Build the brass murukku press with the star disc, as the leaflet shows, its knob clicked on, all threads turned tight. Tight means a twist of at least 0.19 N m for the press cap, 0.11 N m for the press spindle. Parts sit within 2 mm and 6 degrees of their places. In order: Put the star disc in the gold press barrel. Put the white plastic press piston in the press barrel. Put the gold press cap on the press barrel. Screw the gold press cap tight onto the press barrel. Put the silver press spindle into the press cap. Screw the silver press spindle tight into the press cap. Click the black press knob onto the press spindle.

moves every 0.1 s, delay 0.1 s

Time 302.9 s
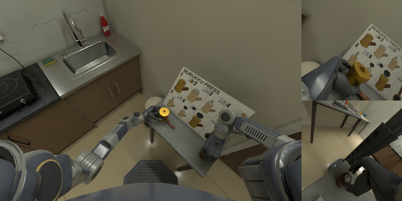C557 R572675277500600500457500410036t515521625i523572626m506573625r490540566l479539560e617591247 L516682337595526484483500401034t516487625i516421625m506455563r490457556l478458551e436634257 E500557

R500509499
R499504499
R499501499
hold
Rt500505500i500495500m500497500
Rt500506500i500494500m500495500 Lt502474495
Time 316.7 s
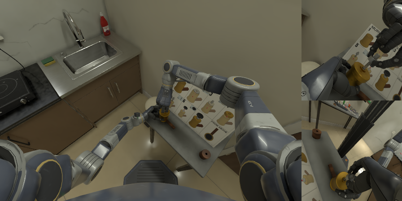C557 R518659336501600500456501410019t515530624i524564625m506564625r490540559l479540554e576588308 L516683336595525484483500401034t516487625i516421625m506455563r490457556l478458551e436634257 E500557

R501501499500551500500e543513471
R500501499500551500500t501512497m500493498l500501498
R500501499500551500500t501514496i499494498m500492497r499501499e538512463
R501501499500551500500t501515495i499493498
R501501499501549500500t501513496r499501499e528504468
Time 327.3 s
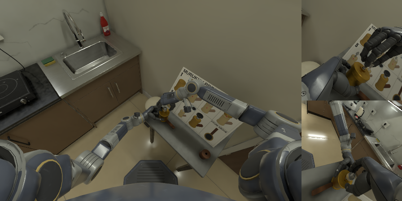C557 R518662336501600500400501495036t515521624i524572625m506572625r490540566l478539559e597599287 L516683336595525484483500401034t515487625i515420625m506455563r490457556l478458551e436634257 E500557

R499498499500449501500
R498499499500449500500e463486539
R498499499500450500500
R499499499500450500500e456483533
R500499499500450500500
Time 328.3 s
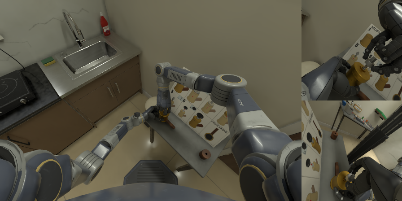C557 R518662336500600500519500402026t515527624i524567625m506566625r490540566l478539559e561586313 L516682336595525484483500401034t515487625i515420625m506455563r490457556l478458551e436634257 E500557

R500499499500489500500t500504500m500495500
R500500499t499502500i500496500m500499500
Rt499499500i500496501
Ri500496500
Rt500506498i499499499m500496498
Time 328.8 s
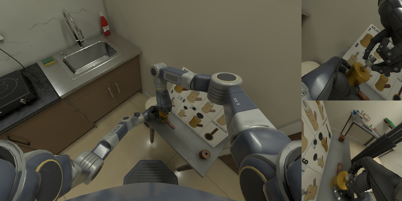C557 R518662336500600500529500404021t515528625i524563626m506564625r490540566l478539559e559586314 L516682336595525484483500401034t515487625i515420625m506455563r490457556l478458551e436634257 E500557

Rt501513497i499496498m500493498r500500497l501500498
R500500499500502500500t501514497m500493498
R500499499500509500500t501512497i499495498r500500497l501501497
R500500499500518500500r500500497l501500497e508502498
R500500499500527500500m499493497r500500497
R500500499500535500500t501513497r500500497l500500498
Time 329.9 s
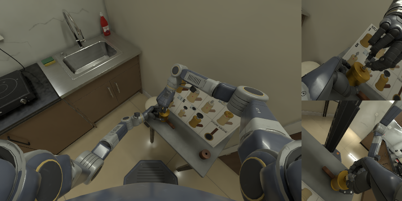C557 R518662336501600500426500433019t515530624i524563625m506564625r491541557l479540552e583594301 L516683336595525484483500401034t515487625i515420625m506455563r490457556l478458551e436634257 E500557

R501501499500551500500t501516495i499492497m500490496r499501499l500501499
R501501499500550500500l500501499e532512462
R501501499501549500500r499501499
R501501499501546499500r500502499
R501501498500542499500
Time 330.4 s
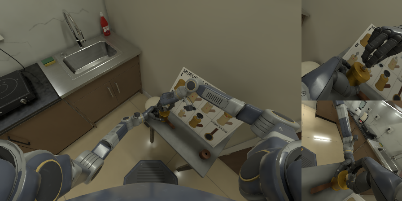C557 R518663336500600500402500519018t515531624i524563625m507564625r490542556l478541551e600601282 L516683336595526484483500401034t516487625i515420625m506455563r490457556l478458551e436634258 E500557

R500501498500541500500
R500501498500540500500
R499501498500541500500
R499501498500544499500
R500501499500547499500
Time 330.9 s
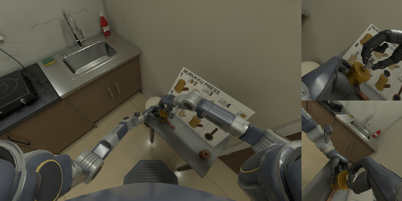C557 R517663336499600500443500582018t515531624i524563625m507564625r490543556l478541551e595614267 L516683336595526484483500401034t516487625i515420625m506455563r490457556l478458551e436634257 E500557

R500501499500550499500
R500501499500551499500e447534487
R500501499500549499500e453521502
R500501499500547499500i498494498e463509519
R500501499500543499500
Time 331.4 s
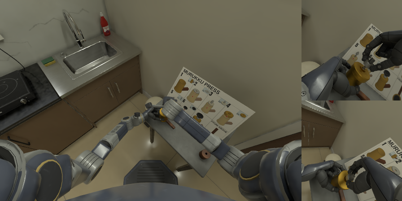C557 R518663336499600500531500595018t515530624i524563625m507564625r490543556l478541551e571630264 L516683336595525484483500401034t516487625i515420625m506455563r490457556l478458551e436634258 E500557

R500500499500539499500
R500500499500531500500
R500500499500523500500t501513496i499494499m499491497e487495520
R501500498500513500500t500506499i500498500m500496499
Rt500499500i500501500m500501500
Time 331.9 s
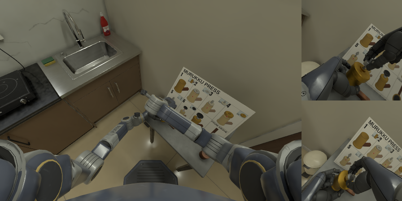C557 R518663336500600500574500568019t515530624i524563625m506564625r490543556l478541551e561628274 L516683336595525484483500401034t516487625i515420625m506455563r490457556l478458551e436634257 E500557

Rt500498500i500502500m500502500
R500500499500498500500t500497500i500503500m500503500
R500500499500492500500t500497500i500504500m500504500
R500500499500485500500t499493500i500507500m500507500r500499504l500500502
R500500499500476500500t500495500i500505500l500499503e515503482
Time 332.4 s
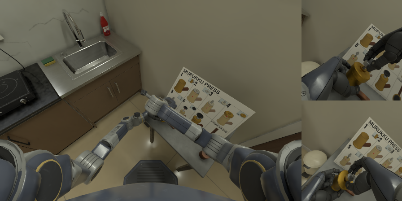C557 R518664336500600500566500575029t515525624i524569625m507569626r490543556l478541551e563629271 L516683336595525484483500401034t516487625i515420625m506455563r490457556l478458551e436634257 E500557

R500499499500468500500r500498507l501498506
R500499499500461500500t500499500i500501500e524503472
R499499499500456500500r500500503l500500503e531497477
R500499499500453500500r500500502l500500502e541487489
R501500499500452501500r500500502l500500502
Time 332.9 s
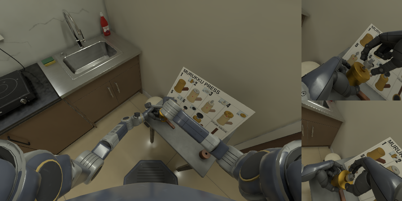C557 R517663336500600500497500600036t515521624i524572625m507573626r490541563l478540557e578628261 L516683337595526484483500401034t516487625i515420625m506455563r490457556l478458551e436634258 E500557

R501500499500452501500r500499503
R501499499500453500500r500499501e549456527
R501499500500455500500r500499501
R501499501499457500500
R500498501499459501500e515459535
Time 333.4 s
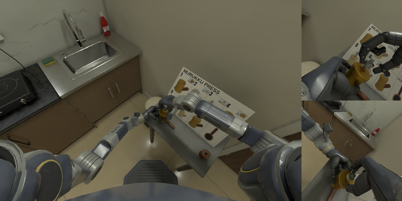C557 R518664335501600499422501563036t515521624i524572625m507573626r490540566l479540559e601605274 L516683336595526484483500401034t516487625i515420625m506455563r490457556l478458551e436634258 E500557

R500498501500460501500
R499498501500460501500
R498498501500458500500
R498498500500453500500
R498499499500450501500
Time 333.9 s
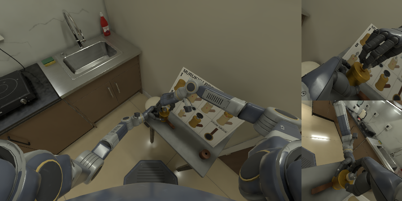C557 R518664336501600499401501489036t515521624i524572625m507573626r490540566l479540559e596597289 L516683336595526484483500401034t516487625i515420625m506455563r490457556l478458551e436634258 E500557

R498499500500449501500e466489538
R499499500500449500500
R499498500501449500500
R499499498500450500500e455485530
R499499498500450500500
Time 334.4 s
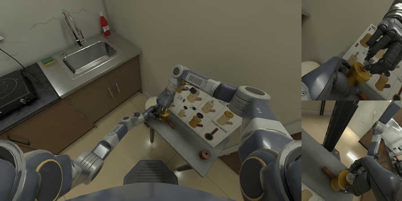C557 R518663336500600500452500412036t515521624i524572625m507573626r490540566l479540559e575590307 L516682336595525484483500401034t516487625i515420625m506455563r490457556l478458551e436634257 E500557

R499499499500452500500t500505500i500495500m500494500
R499500499500458500500e464489514
R500500499500465500500t500505500
R500499499501473500500t500505500i500495500m500494500
R500499499501483499500t500504500m500494500
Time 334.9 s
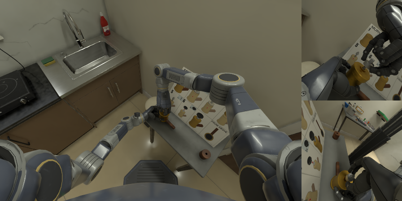C557 R518663336500600500523500403025t515527624i524567625m507566626r490540566l479540559e559585314 L516682336595525484483500401034t516487625i515420625m506455563r490457556l478458551e436634257 E500557

R500500499500493499500t500504500i500495500m500494500
R500500499500498500500t500499500i500495500m500499499
Rt500504499i500498500m500497499 Lt501475495
Rt500511497i499496498m499494497r500501498l500500499
Rt501518495i498494498m499491497r500500497l500500497
Rt501513496i499495498m500493497l501500497
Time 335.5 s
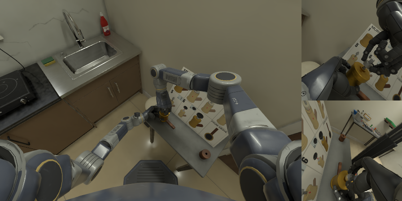C557 R518663336500600500529500404020t515529624i524563625m506563626r490540565l478540559e558585314 L516682336595525484483500401034t515487625i515420625m506455563r490457556l478458551e436634257 E500557

R500499499500504500500r500500497
R500500499500512500500t501511497r500500497l501501498
R500500499500521500500l500500498
R501500499500529500500r500500497l500500498e517504495
R501500499500537500500l500500498
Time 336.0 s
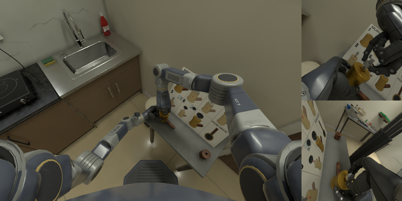C557 R518663336500600500507500400019t515529624i524563625m507563625r490540561l479540555e563587313 L516682336595525484483500401034t515487624i515420625m506455563r490457556l478458551e436634257 E500557

R501500499500544500500
R501500499500549500500t502513496i499494498m499492497r500501498l500501498e542513480
R501501499500551500500t503515496
R501501499501551500500t503517495i498493498m499491496r500501498e544513469
R501500499501551500500t503516495l500501499
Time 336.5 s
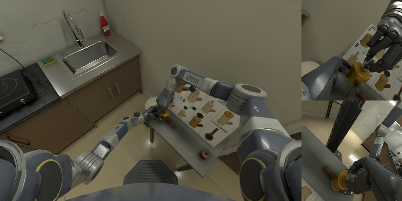C557 R518664336500600499428500430019t515530624i524563625m506563625r491541558l479541552e585593301 L516682336595525484483500401034t515487624i515420625m506455563r490457556l478458551e436634257 E500557

R501501499500550500500r499501499e537512463
R501501499500550500500i499492498
R501501499501549500500e528505467
R501501498501545500500r500501499e520505471
R501501498500542500500e510515471
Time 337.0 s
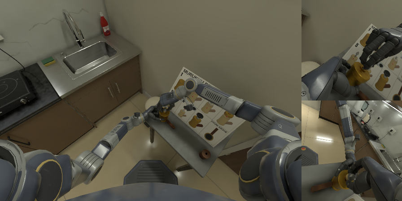C557 R518664336500600500401500515018t515531624i524564625m506563625r490542557l478542551e601598283 L516682336595525484483500401034t515487624i515420625m506455563r490457556l478458551e436634258 E500557

R500501498500541499500e502523471
R500501498501540499500
R499501498501541499500
R499501498500544499500
R500501498500546499500
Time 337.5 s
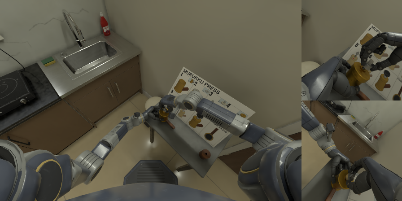C557 R517665336500600499440500580018t515531624i524564625m506563625r490542556l478542551e594616266 L516683336595526484483500401034t515487624i515420625m506455563r490457556l478458551e436634257 E500557

R499501499501548499500
R499500499501550499500
R500500499500548499500e449522498
R500501498500545499500
R500501498500542499500e473501527
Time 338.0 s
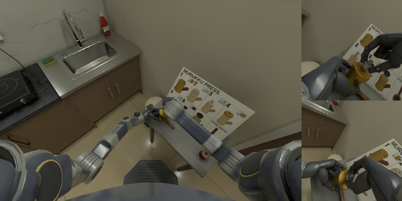C557 R518665336499600500524500597018t516530624i524563625m506563625r490542556l478542551e569631261 L516683337595525484483500401034t515487624i515420625m506455563r490457556l478458551e436634258 E500557

R500501499500538499500t501514496m500492497r500501500
R500500499500530499500t500515495i498491497
R500500499500522500500t500513497i499493498m500493498
R500500499500512500500t500505499i500497499m500497499
Rt501500500i500501500m500501500r500499500
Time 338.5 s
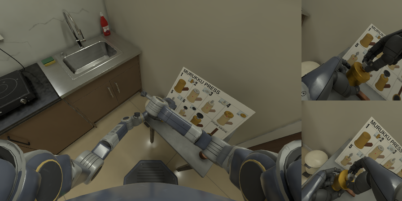C557 R518665336500600500573500569019t515529624i524563625m506563625r490543556l478542551e561629272 L516682336595525484483500401034t515487624i515420625m506455563r490457556l478458551e436634257 E500557

Rt501498500i500503500m500502500
R500500499500498500500t501497500i500504500m500503500
R500500499500492500500t500496500i500504500m500504500
R500499499500484500500t500494500i500506500m500507500r500500503l500500502
R500500499500474500500r500499504l500499503e515504480
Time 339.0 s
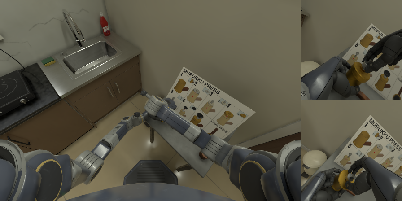C557 R518665336500600500568500574027t516525624i524568625m506567625r490542556l478542551e562630269 L516682336595525484483500401034t515487624i515420625m506455563r490457556l478458551e436634257 E500557

R500500499500467500500r500497505
R500499498500461500500r500499506l501498505e518504468
R500499499500458500500l500499503e524499473
R500499500500455500500r500501503l500500503e536489488
R501500500500452500500r500500502l500500502
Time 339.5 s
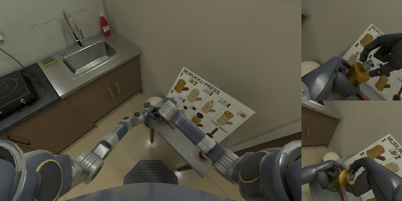C557 R517665336500600500506500600036t515521624i524572625m506572625r490540564l478540557e575629257 L516683337595526484483500401034t515487624i515420625m506455563r490457556l478458551e436634258 E500557

R502500499500451500500 Lt503475496
R502500499500452501500e553459530
R501499499500454501500l500500501
R501499500500456500500
R501498501499458500500l501499501e516460538
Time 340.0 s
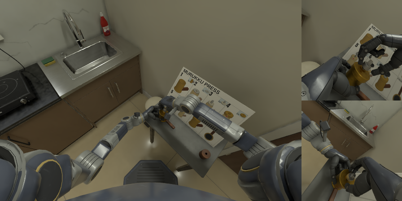C557 R517666335500600500426500567036t515521624i524572625m506572625r490540566l478540559e599608272 L516682337595526484483500401034t516487625i515421625m506455563r490457556l478458551e436634258 E500557

R500498502499458500500
R499497502500458501500
R498497501500455501500
R498498500500451501500
R498499499500449501500e469489539
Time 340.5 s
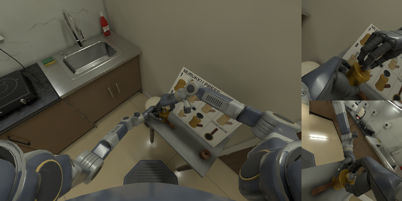C557 R518665336501600499400501492036t515521624i524572625m506572625r490540566l479539560e594600289 L516683336595526484483500401034t516487625i515421625m506455563r490457556l478458551e436634258 E500557

R498499499500449501500
R499499500501449500500
R499499499501449500500e457484534
R499499499500449500500
R499499499500450500500m500499500
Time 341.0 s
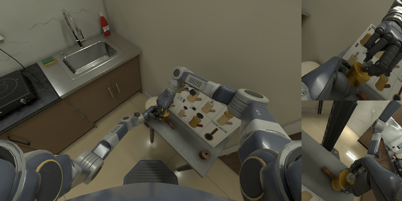C557 R518665336500600500450500413036t515521624i524572625m506572625r490540566l479539560e573592308 L516683336595525484483500401034t516487625i515421625m506455563r490457556l478458551e436634257 E500557

R499499499500453500500t500505500i500495500m500495500e459487518
R500499499500459499500
R500499499500467499500m500495500
R500500498500475500500t499504500i500495500m500495500
R500500499501485500500t499503500m500495500
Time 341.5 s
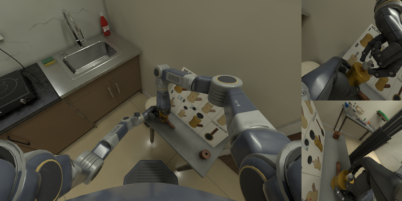C557 R518665336500600499523499403026t516526624i524567625m506567625r490540566l479539560e558587313 L516682336595525484483500401034t516487625i515421625m506455563r490457556l478458551e436634257 E500557

R500500499501494500500t500504500i500495500m500495500
Rt500504500i500495500m500499500
R500499499500500500500i499498500m500498499
Rt501509497i499496498m500495497r500500498l500501498
R500500499t501515495i498494497m500492496r500500497l500500497
Rt501511497i499495498m500493498
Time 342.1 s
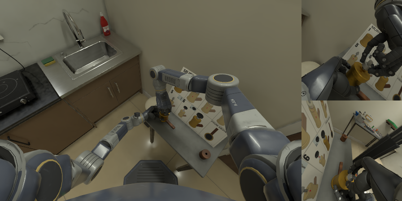C557 R518665336500600500533500405020t515529624i524563625m506564625r490540565l479539559e557587313 L516682336595525484483500401034t516487625i515421625m506455563r490457556l478458551e436634257 E500557

R500499499500504500500t501517495i499491498m499491497r500500497l501500497
R500499499500511500500t502522492i498489496m499488495r500500497e503499500
R500500499500518500500t502523492l501501498
R500500499500524500500t502524492i498488496m500487495r500500497l500500498
R500499499500531500500l500500498
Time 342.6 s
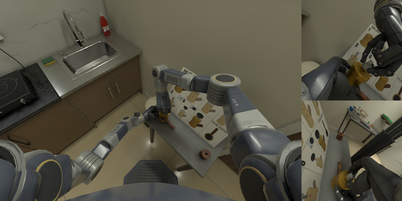C557 R518665336500600500513500401018t515530624i523563625m506563625r491540561l479540555e561588312 L516683336595525484483500401034t516487625i515421625m506455563r490457556l478458551e436634257 E500557

R500500499500537500500r500501497l500500498e527508490
R501500499501544500500
R501500499501550500500e543513478
R501500499500553500500t504527489i497487495m498485493r499501499l500501499
R501501499500554500500t505530488i497485495m498483492r499501499e544516465
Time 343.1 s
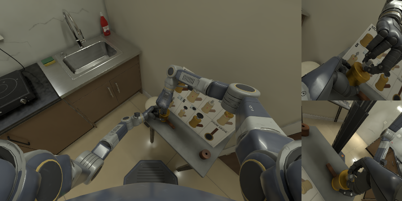C557 R518666336501600500438500421018t514530624i524562625m507563626r491541557l479540552e581595302 L516683336595525484483500401034t516487625i515421625m506455563r490457556l478458551e436634257 E500557

R501501499500555500500t505533486i497483494m499481491
R501500499501555500500r500501499l500501499e537513459
R501501499501552500500
R501501498500548500500r500501499e520513464
R501501498500545499500e510519465
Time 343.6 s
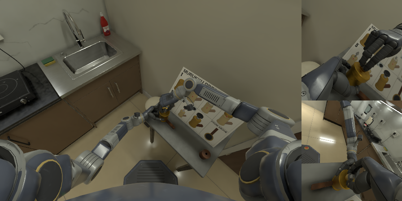C557 R518666336500600500400500510017t514531624i525562625m508563625r490542556l478541551e599602281 L516683336595525484483500401034t516487625i515420625m506455563r490457556l478458551e436634257 E500557

R501501498500543499500
R500501497500542499500
R500501497500543499500e480537466
R500501498500544499500 Lt502474495
R500501498500546499500
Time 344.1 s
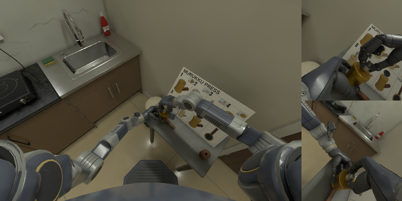C557 R517666336499600499439500579017t514530624i525562625m508563626r490542556l478542551e592619263 L516683336595525484483500401034t516487625i515421625m506455563r490457556l478458551e436634257 E500557

R499501499500550498500t506533485m497481491
R499500499500552498500e440530484
R500500498500548498500
R501501498500542498500e470506515
R501501498500535499500
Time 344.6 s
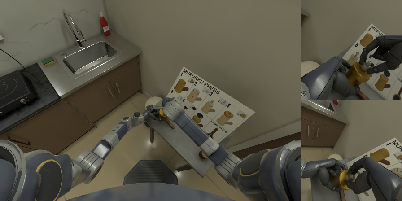C557 R517667336499600500524500597017t513531624i524561625m506563626r490542556l478542551e567632258 L516683337595525483483500401034t515487625i515420625m506455563r490457556l478458551e436634258 E500557

R501500498500529499500t509533485
R501500498500523499500
R501500498500517500500
R501499498500510500500
Rt513533485
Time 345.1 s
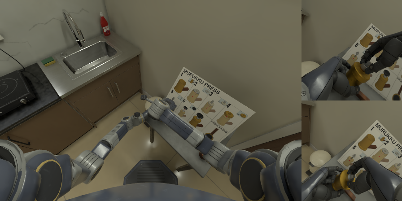C557 R517667336499600501563500578016t510531624i525560625m507564626r490542556l478542551e562631267 L516683336595525483482500402034t515487625i516421625m506455563r490457556l478458551e436634258 E500557

hold
hold
Rt511524491i497490496m499486494
Rt503507498i499497499m500496498
Rt500499500i500501500m500501500
Rt500498500i500502500m500502500
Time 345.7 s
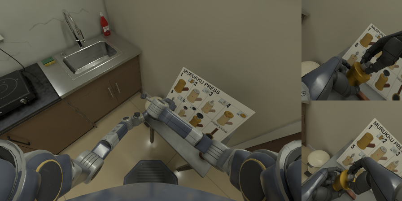C557 R517667336500600501564500577019t509530624i525561625m507565626r490542556l478542551e562631267 L516683336595525483482500402034t515487625i516421625m506455563r490457556l478458551e436634258 E500557

Rt500497500i500503500m500503500
Rt501496500i500504500m500504500
R500500499t503493500i499509500m500506500r500498503l501498503
Rt504495501r500498506l500498505
Rt504497501i499505500r500499505l500499504
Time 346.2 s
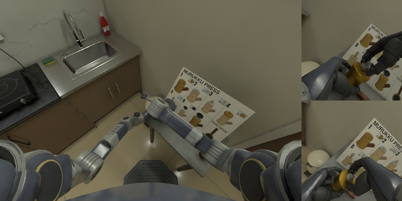C557 R518667336500600500564500577033t512523624i524571625m507571626r490541559l479540553e562631268 L516683336595525483483500401034t515487625i515421625m506455563r490457556l478458551e436634258 E500557

Rm499500499r500500503l500499502
Ri500499500r500500502l500500502
Rr500500502
Rr500500502
Rr500500502l501500502
Rr500500502
R500497499r500500502
R500488499500499500500r500500502l500500501
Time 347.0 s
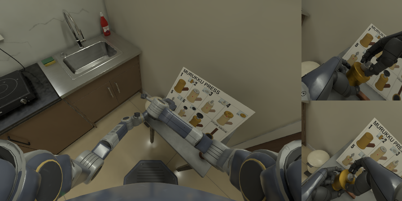C557 R518667336500600500564500577034t514522625i524571625m506571625r490541565l479539558e562631268 L516683336595525483483500401034t516487625i515421625m506455563r490457556l478458551e436634258 E500557

R500476499500497500500t501496499i500505500m500505500e504496511
R500462499500491500500t501487499i500513500m500513500
R500451499500485500500t501486500i500515500m500514500
R500447499499481500500
R501447499499479500500t500495500e513486521
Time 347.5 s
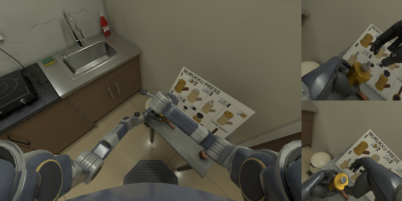C557 R518648336500600500550500586059t515510624i524584625m506584625r490541566l478539559e565627274 L516682336595525484483500401034t515487625i515421625m506455563r490457556l478458551e436634258 E500557

R507448499500478500500e517485520
R515451498500478500500e520486514
R528458497500479500500
R538466496500480500500
R546475495500483500500
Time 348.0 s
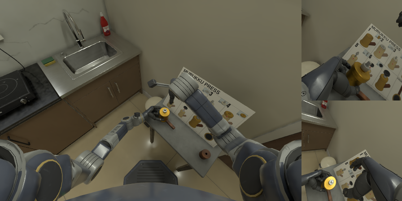C557 R527622335500600500512500599064t515507624i524587625m506586625r490541566l478539559e577621278 L516683336595525484483500401034t516487625i515421625m506455563r490457556l478458551e436634258 E500557

R550482494500485500500
R551488494500486500500e523500472
R551492494500488500500e520500472
R552495494500489500500e516500474
R552497494500490500500e513499476
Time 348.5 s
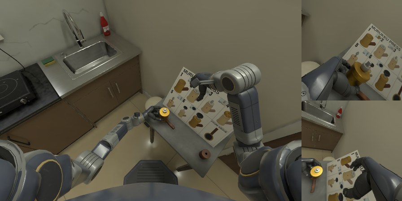C557 R554615333499600500486500599064t515507624i524587625m506586625r490541566l478539559e588622263 L516682337595526484483500401034t516487625i515421625m506455563r490457556l478458551e436634258 E500557

R552498494500491500500
R552499494500491499500
R553499494500491499500
R553499494500491499500
R552500494500491500500
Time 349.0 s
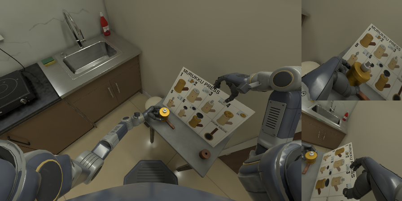C557 R583614330500600500469500595064t515507624i524587625m506586625r490541566l478539559e595619254 L516682337595525484483500401034t516487625i515421625m506455563r490457556l478458551e436634258 E500557

R551500494500491500500
R552499494500491499500e520482495
R552499494500491499500e521480496
R551499494500492499500e520479499
R547499494500492500500
